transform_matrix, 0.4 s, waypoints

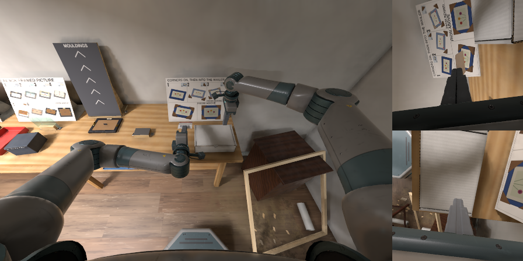R 707 -173 139, 0 1 -100, 100 0 0, 0. L 624 59 180, 96 0 -26, -26 0 -96, 0. Base. Head 0 48. Camera 137 -4 711, 66 0 -75, 0 -100 0
right matrix: -0.004 1.000 0.000 0.707 1.000 0.004 0.007 -0.173 0.007 0.000 -1.000 0.139; gripper: 0.000
left matrix: 0.005 -0.263 0.965 0.624 -1.000 -0.002 0.005 0.059 0.000 -0.965 -0.263 0.180; gripper: 0.000
base: 0.000 0.000 0.000
head: 0.001 0.839

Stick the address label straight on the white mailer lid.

right matrix: -0.004 1.000 0.000 0.707 1.000 0.004 0.002 -0.171 0.002 0.000 -1.000 0.140
left matrix: 0.004 -0.263 0.965 0.624 -1.000 -0.004 0.004 0.060 0.003 -0.965 -0.263 0.180
base: 0.008 -0.062 0.003
